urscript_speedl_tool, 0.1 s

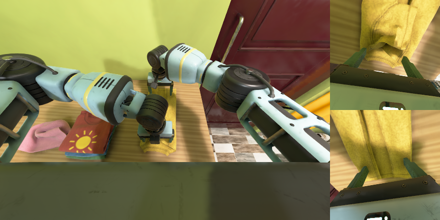R -23 454 422, 1 100 0, -100 1 2, 100. L -33 448 156, -1 100 0, 100 1 -2, 100. Base. Head 0 56. Camera 485, 0 83 56, 100 0 0

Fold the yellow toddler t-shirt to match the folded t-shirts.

speedl(in_tool([-0.006, 0.002, -0.074, 0.00, -0.02, 0.14]), a=5) # right
rq_move(24) # right
speedl(in_tool([0.003, -0.011, -0.073, 0.00, 0.02, 0.26]), a=5) # left
rq_move(22) # left
set_base([0.000, 0.000, 0.00])
set_head([0.00, 0.00])
